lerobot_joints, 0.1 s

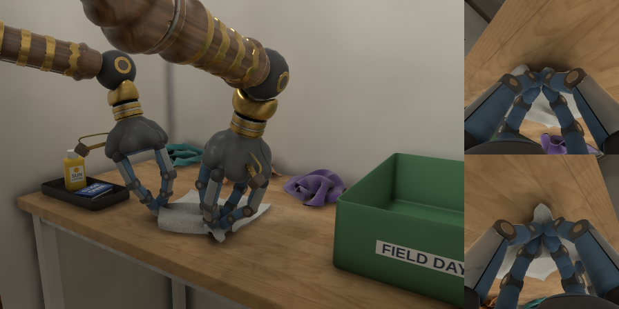R joints 19 -16 -18 90 13 -75 -95, 391 -107 43, 0 31 -95, -1 95 31, 4, tips 0 -12 179, 15 2 179, 5 12 178, -15 1 179. L joints -41 -14 16 89 22 -69 -72, 390 57 43, 0 -31 -95, 0 95 -31, 4, tips 0 7 178, 5 -5 178, -1 -17 172, -18 -4 178. Torso joints 721. Base. Camera -181 -481 339, 83 50 -25, 52 -86 0
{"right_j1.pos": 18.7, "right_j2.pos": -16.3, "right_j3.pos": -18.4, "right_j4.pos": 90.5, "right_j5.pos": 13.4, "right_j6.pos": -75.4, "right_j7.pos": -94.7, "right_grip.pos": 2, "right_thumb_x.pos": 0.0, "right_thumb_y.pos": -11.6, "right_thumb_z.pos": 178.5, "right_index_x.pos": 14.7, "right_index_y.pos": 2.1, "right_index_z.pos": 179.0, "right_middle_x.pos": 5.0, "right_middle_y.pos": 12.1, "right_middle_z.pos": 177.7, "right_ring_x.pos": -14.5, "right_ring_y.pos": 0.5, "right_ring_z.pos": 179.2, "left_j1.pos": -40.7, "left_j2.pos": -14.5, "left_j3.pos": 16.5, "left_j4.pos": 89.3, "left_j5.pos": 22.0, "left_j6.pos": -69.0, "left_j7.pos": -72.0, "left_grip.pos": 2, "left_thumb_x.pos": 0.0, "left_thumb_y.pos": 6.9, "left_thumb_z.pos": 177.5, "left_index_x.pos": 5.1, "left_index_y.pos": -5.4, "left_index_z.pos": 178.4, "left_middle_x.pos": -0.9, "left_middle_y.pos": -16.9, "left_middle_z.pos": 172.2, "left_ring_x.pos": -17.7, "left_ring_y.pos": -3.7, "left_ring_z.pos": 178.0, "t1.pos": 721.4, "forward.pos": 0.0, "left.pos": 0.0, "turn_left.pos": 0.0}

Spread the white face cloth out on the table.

{"right_j1.pos": 18.6, "right_j2.pos": -17.3, "right_j3.pos": -18.0, "right_j4.pos": 90.4, "right_j5.pos": 13.2, "right_j6.pos": -74.4, "right_j7.pos": -95.2, "right_grip.pos": 0, "right_thumb_x.pos": 0.0, "right_thumb_y.pos": 11.5, "right_thumb_z.pos": 162.9, "right_index_x.pos": -19.1, "right_index_y.pos": 0.2, "right_index_z.pos": 154.8, "right_middle_x.pos": 0.2, "right_middle_y.pos": -18.7, "right_middle_z.pos": 155.0, "right_ring_x.pos": 19.3, "right_ring_y.pos": 0.2, "right_ring_z.pos": 154.4, "left_j1.pos": -40.8, "left_j2.pos": -15.4, "left_j3.pos": 15.8, "left_j4.pos": 89.2, "left_j5.pos": 22.1, "left_j6.pos": -68.0, "left_j7.pos": -71.6, "left_grip.pos": 0, "left_thumb_x.pos": 0.0, "left_thumb_y.pos": -13.3, "left_thumb_z.pos": 163.4, "left_index_x.pos": -27.7, "left_index_y.pos": -0.3, "left_index_z.pos": 153.3, "left_middle_x.pos": -0.4, "left_middle_y.pos": -0.6, "left_middle_z.pos": 161.3, "left_ring_x.pos": 13.8, "left_ring_y.pos": 0.2, "left_ring_z.pos": 157.2, "t1.pos": 721.4, "forward.pos": 0.0, "left.pos": 0.2, "turn_left.pos": 0.0}
